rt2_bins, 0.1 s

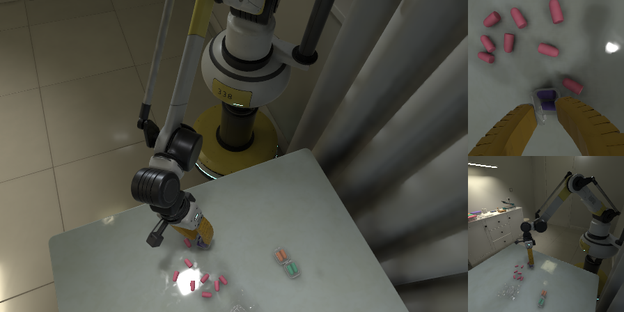R 659 120 32, -2 36 -93, 5 -93 -36, 25. Camera 854 215 852, -48 -11 -87, -37 92 9

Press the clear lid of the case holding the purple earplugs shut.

0 128 125 126 116 127 128 200
